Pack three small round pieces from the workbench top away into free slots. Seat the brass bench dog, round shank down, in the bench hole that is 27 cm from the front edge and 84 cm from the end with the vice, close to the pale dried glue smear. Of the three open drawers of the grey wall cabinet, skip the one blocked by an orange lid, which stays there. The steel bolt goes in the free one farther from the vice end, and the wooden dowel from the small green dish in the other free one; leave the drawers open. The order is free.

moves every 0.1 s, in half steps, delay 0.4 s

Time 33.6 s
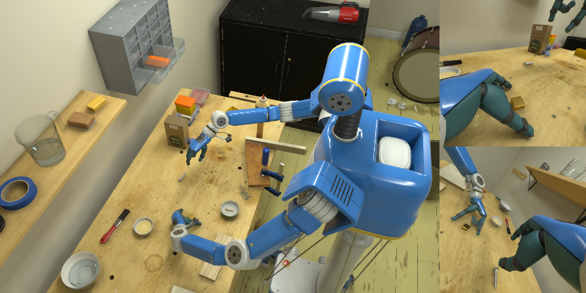C548 R465812511476595481425469442032t515514624i515579625m506544574e574776551 L459852463546570555577499436068t515511624i515399625m506457574e515779383

L533468508484516525500
L532472512481518528500
L532476512481520528500
L533478510481520528500e473454485
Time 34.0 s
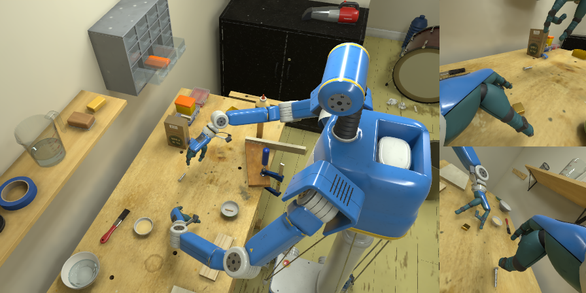C548 R465812511476595481425469442032t515514624i515579625m506544574e574776551 L459843461544574551575500434066t515510624i515401626m507457574e514774373

L535480510481518528500
L537480511481518528500
L538482511481520528500
L538484513481520528500
